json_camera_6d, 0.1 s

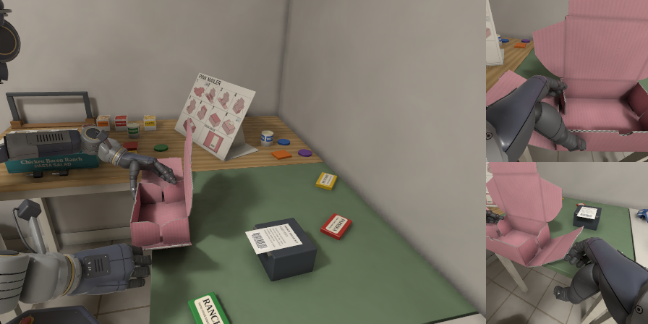R -243 205 592, -17 46 87, 94 -21 29, 53, tips 15 13 124, 21 80 125, 4 81 125, -13 81 121, -28 83 109. L -263 79 898, 41 89 -18, -86 31 -41, 96, tips 16 12 122, 24 -107 124, 4 -106 126, -12 -107 122, -28 -104 103. Base. Camera 554, 4 -89 -45
{"right": {"position": [-0.243, 0.205, 0.592], "rotation": [-0.312, -0.865, 0.392, 0.935, -0.207, 0.288], "gripper": 0.053, "thumb": [0.015, 0.013, 0.124], "index": [0.021, 0.080, 0.125], "middle": [0.004, 0.081, 0.125], "ring": [-0.013, 0.081, 0.121], "little": [-0.028, 0.083, 0.109]}, "left": {"position": [-0.263, 0.079, 0.898], "rotation": [0.306, -0.324, -0.895, -0.858, 0.314, -0.407], "gripper": 0.096, "thumb": [0.016, 0.012, 0.122], "index": [0.024, -0.107, 0.124], "middle": [0.004, -0.106, 0.126], "ring": [-0.012, -0.107, 0.122], "little": [-0.028, -0.104, 0.103]}, "base": [0.000, 0.000, 0.000]}

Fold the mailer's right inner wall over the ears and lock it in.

{"right": {"position": [-0.234, 0.181, 0.597], "rotation": [-0.570, -0.757, 0.319, 0.792, -0.403, 0.459], "gripper": 0.053, "thumb": [0.015, 0.013, 0.124], "index": [0.021, 0.080, 0.125], "middle": [0.004, 0.082, 0.125], "ring": [-0.013, 0.081, 0.121], "little": [-0.028, 0.083, 0.109]}, "left": {"position": [-0.262, 0.086, 0.898], "rotation": [0.308, -0.336, -0.890, -0.863, 0.294, -0.410], "gripper": 0.088, "thumb": [0.014, 0.007, 0.123], "index": [0.002, -0.114, 0.116], "middle": [0.016, -0.083, 0.127], "ring": [-0.012, -0.107, 0.122], "little": [-0.028, -0.104, 0.103]}, "base": [0.000, 0.000, 0.000]}
